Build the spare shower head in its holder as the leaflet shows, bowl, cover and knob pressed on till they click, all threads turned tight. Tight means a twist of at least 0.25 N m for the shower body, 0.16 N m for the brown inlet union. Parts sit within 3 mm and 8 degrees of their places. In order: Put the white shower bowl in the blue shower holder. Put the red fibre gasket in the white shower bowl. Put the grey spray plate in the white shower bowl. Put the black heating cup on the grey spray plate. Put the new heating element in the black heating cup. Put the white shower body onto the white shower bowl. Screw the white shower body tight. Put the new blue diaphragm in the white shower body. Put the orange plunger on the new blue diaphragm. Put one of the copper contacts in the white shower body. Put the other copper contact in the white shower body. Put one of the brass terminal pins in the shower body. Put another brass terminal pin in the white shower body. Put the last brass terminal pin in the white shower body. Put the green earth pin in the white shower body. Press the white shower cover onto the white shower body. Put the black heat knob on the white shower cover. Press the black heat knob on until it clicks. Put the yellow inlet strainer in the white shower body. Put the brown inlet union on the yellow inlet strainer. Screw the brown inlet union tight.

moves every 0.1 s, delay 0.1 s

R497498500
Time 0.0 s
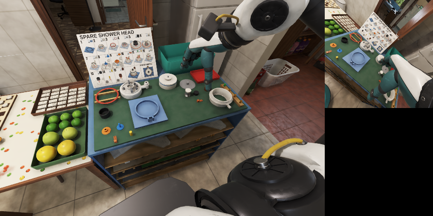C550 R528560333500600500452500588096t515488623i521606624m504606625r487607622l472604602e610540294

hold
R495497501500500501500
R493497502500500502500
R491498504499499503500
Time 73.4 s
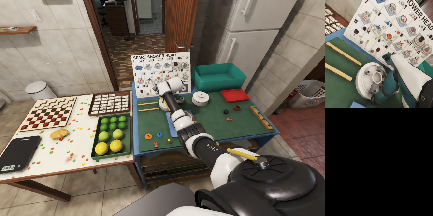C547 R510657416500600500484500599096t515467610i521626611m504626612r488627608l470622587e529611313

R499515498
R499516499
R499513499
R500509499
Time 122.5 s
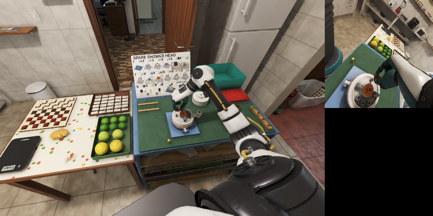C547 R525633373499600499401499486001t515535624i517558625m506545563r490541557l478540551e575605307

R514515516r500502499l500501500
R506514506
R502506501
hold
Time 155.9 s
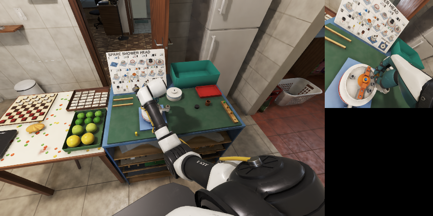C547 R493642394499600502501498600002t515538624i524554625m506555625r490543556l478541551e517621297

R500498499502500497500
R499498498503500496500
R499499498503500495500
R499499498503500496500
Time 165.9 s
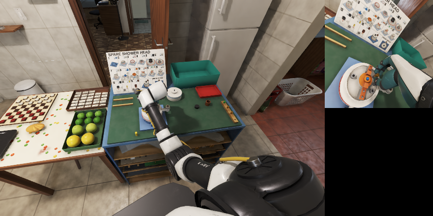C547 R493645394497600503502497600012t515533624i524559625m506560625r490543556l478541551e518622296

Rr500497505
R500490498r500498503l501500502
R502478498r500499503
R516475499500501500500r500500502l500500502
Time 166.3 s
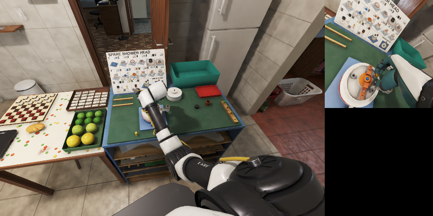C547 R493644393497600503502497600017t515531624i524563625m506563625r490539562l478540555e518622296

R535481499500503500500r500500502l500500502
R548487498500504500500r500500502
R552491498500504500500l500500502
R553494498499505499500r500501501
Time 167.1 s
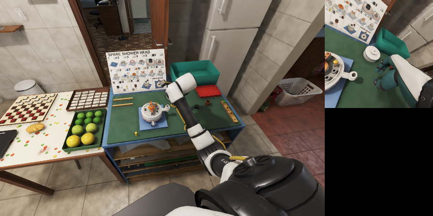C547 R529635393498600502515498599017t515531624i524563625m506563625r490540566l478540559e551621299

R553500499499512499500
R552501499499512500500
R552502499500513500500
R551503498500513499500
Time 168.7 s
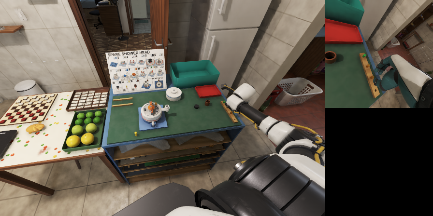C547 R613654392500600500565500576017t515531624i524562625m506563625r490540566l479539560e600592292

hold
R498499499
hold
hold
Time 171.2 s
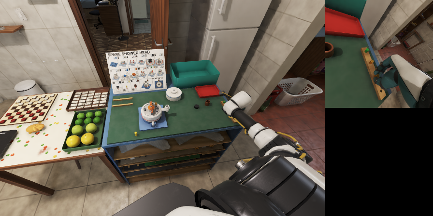C547 R614664392501600500565499576004t515535624i524554625m506554626r490540566l479539559e593601293

R499489499t501506499
R498477499t500504499r500500497l501500497
R490465499r500500497
R479460497t501505498l501501498
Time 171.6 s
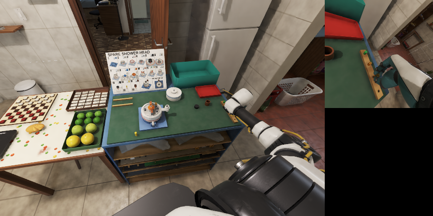C547 R613659392501600500565499576003t515536624i524553626m507555625r490540562l479539556e596598292

R467462496500499500500t501506498m499497499r500501498l500501498
R457468495t501507498r500501498
R451474495500498500500r500501497l500501498
R449478496m500497498l500501498
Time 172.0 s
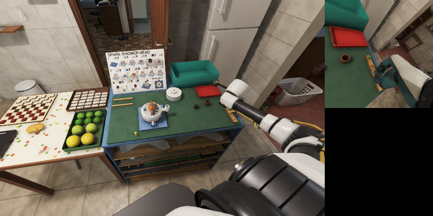C547 R598644391501600501564499577002t515537624i524553626m506555625r491541560l479540554e603587292

R447483496499498500500t501507498i499495498m500496498r499501498
R446486495500497500500r499501498l500501498
R447488495500497500500
R446489495500497500500
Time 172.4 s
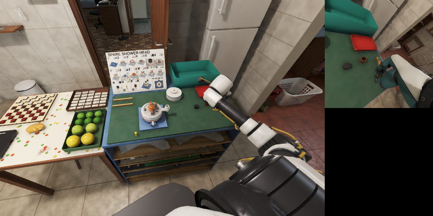C547 R576638389501600501562498579002t515537624i524552625m506555625r490542557l479541552e593600294

R445491496500497500500i499496499r500501499
R445492496500497500500
R446494495501496499500
R447495495501496499500t500505499i499497499m500497499
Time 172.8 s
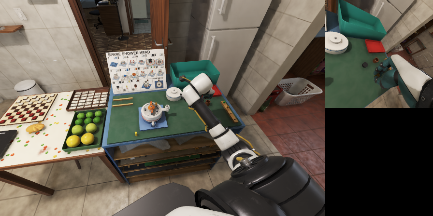C547 R552634387501600502558498582002t515537624i524552626m506555625r490542556l478542551e569617297

R447496495500497500500r500500501l500500501
R447497495500498500500
R446498495501498500500r500500502l500499502
R446499494501498500500
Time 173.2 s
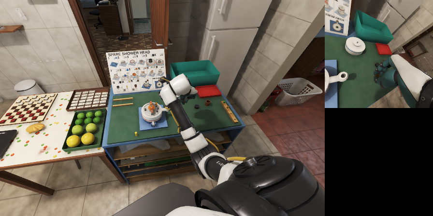C547 R530633386502600502554497584002t515536624i524552626m506555625r490542557l478542552e542624297

R446501494500498500500
R446502494
R450504495500499500500
R453507495501499500500
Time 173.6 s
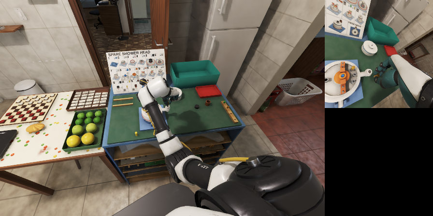C547 R507634384502600502552497585002t515536624i524552626m506555625r490542558l478541553e518623294

R466511496
R481514497
R493511498
hold
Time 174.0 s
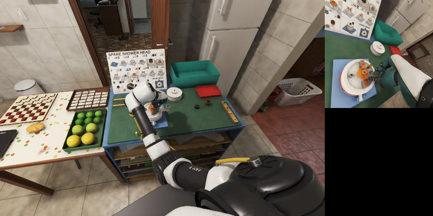C547 R495640383502600503552496586002t515536624i524552626m506555625r490542558l478541553e508621290

hold
hold
R499499499500499501500
R499500500500499502500
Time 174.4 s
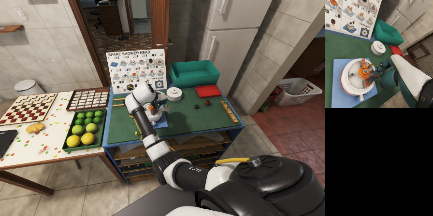C547 R494641383502600503552497586002t515536624i524552626m506555625r490542558l478541553e507621290

R500501500500500502500
R500500500500500502500
hold
R500498499
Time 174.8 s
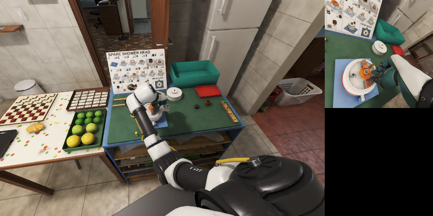C547 R494641383499600503551498586002t515536624i524552626m506555625r490542558l478541553e508621290

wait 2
R499499498
hold
R499500498
R499501498
R499501498
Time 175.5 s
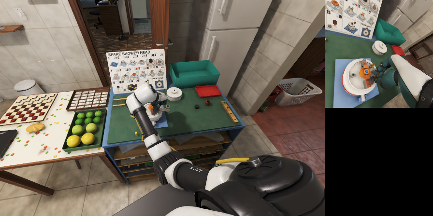C547 R494642383499600503551498586002t515536624i524552626m506555625r490542558l478541553e508621290

R500501499
R500502499
R500502499
R499502499
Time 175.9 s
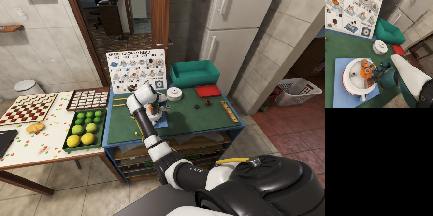C547 R494643383499600503551498586002t515536624i524552626m506555625r490542558l478541553e508622289

R500502499
R500503498
R500503498
R499502499
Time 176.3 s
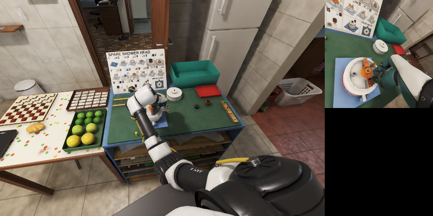C547 R494645383499600503551498586002t514536624i524552626m506555625r490542558l478541553e509622289

hold
R500498499t501506498i500498499
Rt501507498
hold
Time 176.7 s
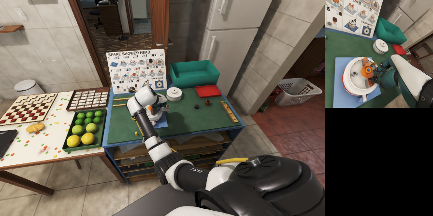C547 R494645383499600503551498586002t515537624i524552626m506555625r490542558l478541553e509622289

hold
hold
hold
Rt500505498m500498499
Rt500502500i500499500m500499500
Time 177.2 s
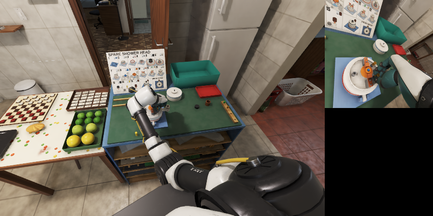C547 R494645383499600503551498586002t515537624i524552625m506555625r490542558l478541553e509622289

Rt500499500i500501500m500501500
Rt500497500i500503500m500503500
Rt500495500i500506500m500505500
Rt500493500i500511500m500508500r500498503l500500502
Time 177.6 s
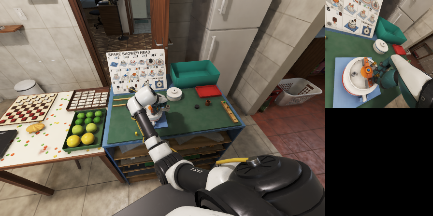C547 R494645383499600503551498586005t515535624i525553625m506556625r490542558l478541553e509622289

R499498498t500496500i499508500m500506500r500498504l500500503
Rt500499500m500503500r500499503l500500503
R499496498r500500502l500500503
R501487499r500500502
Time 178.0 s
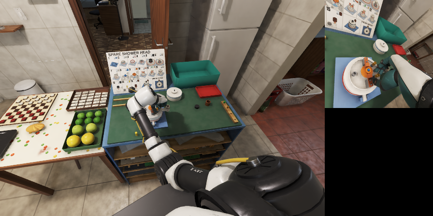C547 R494645383499600503551498586018t515530624i524563625m506563625r490541562l478541556e509622289

R505477500
R521476503r500500502l501500501
R538482506r500500502
R548489508r500500502
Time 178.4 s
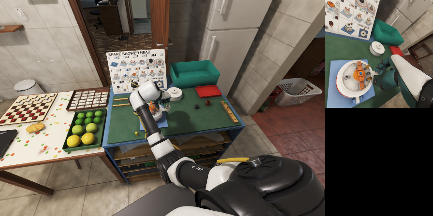C547 R500638384499600503551498586017t515531624i524563625m506563625r490540564l478541558e511622291

R552492508r500500502l500499501
R552494508499500500500
R550495508
R551497508500500499500
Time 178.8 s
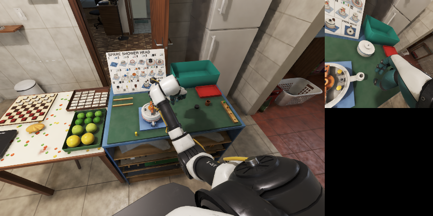C547 R522635388498600502551499586017t515531624i524563625m506563625r490540566l478540559e529623297

R552498508500500499500l501499501
R551498508
R552500508
R551501508
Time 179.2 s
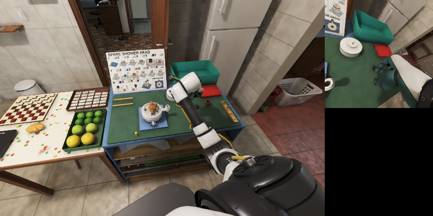C547 R545635392499600502551499586017t515531624i524563625m506563625r490540566l479539560e554620300

R551502508499500500500
R551503508
R551504508
R551505508500501499500
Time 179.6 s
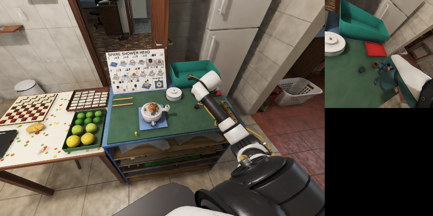C547 R564637396499600500551500586017t515531624i524563625m506563625r490540566l479539560e576611300

R551506508
R550508509
R549510509
R548514508
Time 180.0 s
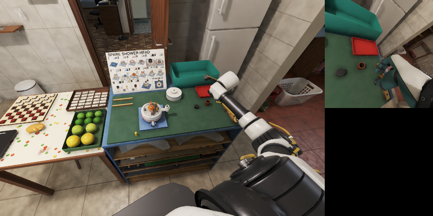C547 R589641401500600500551500586017t515531624i524563625m506563625r490540566l479539560e590600299

R547518507
R540524506
R530527505500500499500
R516526503
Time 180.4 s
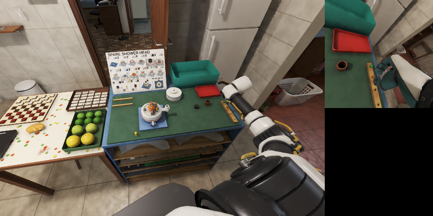C547 R606649404499600500551500586017t515531624i524563625m506563625r490540566l479539560e590597301

R504521501
R499512499
R498503498
hold
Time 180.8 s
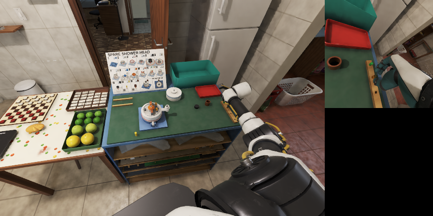C547 R611659405500600499551500586017t515531624i524563625m506563625r490540566l479539560e584600303

hold
hold
hold
R499501499
R500505498
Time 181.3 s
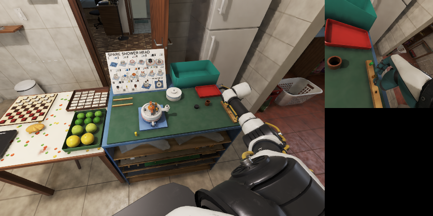C547 R611659405500600500551500586017t515531624i524563625m506563625r490540566l479539560e584601303

R500507498
R500508498501500500500
R499507498
R499504498
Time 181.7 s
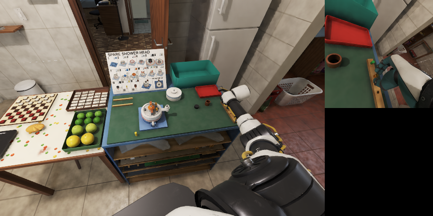C547 R612663404500600500551500586017t515531624i524563625m506563625r490540566l479539560e582602304

R499501499
hold
hold
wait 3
R499497497
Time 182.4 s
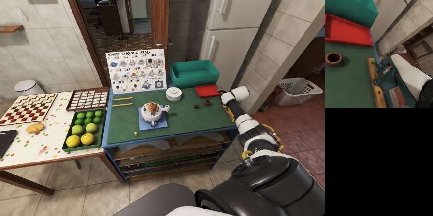C547 R612664404500600500551500586017t515531624i524563625m506563625r490540566l479539560e581602304

hold
R499497498
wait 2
Rt500505500i500495500m500495500
hold
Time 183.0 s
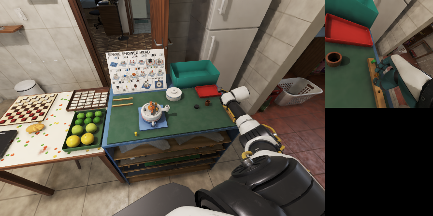C547 R612664404500600500551500586017t515531624i524563625m506563625r490540566l479539560e582602304

Ri500495500m500495500
Rt500505500i500494500m500495500
Ri500495500m500495500
Rt500504500i500494500m500495500
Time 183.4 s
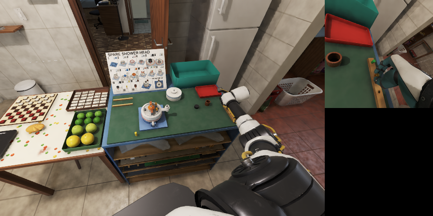C547 R612664404500600500551500586007t515536624i524557626m506557625r490540566l479539560e582602304

Rt501501499i500497499m500499499
Rt501506498i499496498m500498498r500500499l500501499
Rt501510497i498495498m500497498r500500497l500500497
Rt501510497l501500497
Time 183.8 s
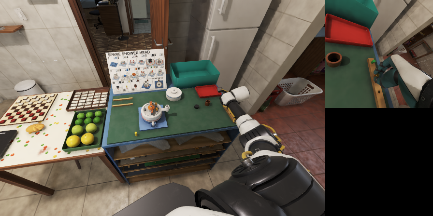C547 R612664404500600500551500586003t515536624i524555626m506554625r490540566l479539560e582602304

R498491499r500500497l501500497
R498480498r500500497l501501497
R493468497i499494497r500500497
R482461496500501500500r500500497l500500498
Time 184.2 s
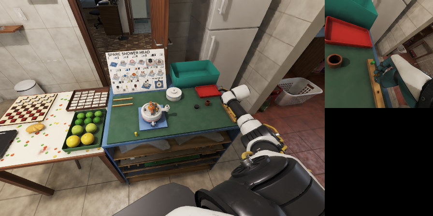C547 R611661404500600501551499586002t515538624i524555626m506555625r490540562l479539556e584601303

R470462494500502500500r500500497l500500498
R461467493500502500500
R454473493500503500500r500501497l500501498
R450478493499503500500
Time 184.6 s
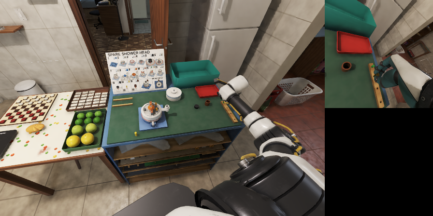C547 R600646403501600501553499585002t515538624i524555625m506554625r490540559l479540553e591598299

R448482493499504501500
R447484493500505501500
R447487493500505500500r499501499l500501499
R447489492500506499500
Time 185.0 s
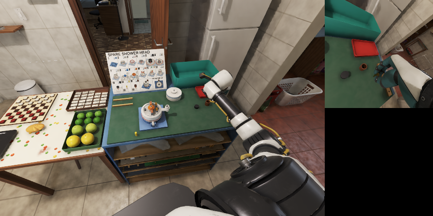C547 R578638400500600501558499581002t515538624i524555625m506554625r491541557l479541552e582605301

R447491492500506500500
R447492492500506500500
R447493492500506499500m500496498r500502499
R446495492500506499500
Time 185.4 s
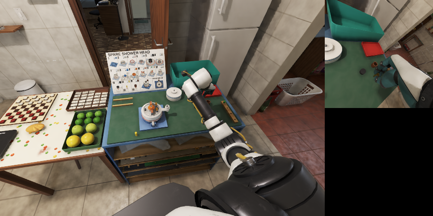C547 R556634397501600502565498576002t515538624i524555625m506554625r490542556l478542551e560615304

R447496492500506500500
R446496492500506500500
R447497492501505499500t501506498i499495499m500497499
R447499492501504499500t501505499i499496499m500498499r500499501l500500501
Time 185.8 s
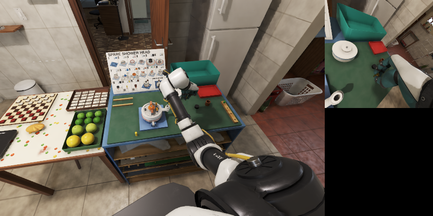C547 R533633394502600502572498569001t515538624i524555625m506554625r490543556l478542551e535619305

R448500491500504500500r500499502
R448501491l500499502
R449504492500502500500
R454507493500502500500
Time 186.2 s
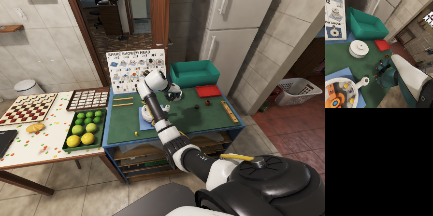C547 R511634390502600502576497565002t515537625i524555626m506554625r490542557l478541552e514616302

R463510494
R479513495t502507498
R491511497t502508497i498495498m500497498l501501499
R497505498r500500499
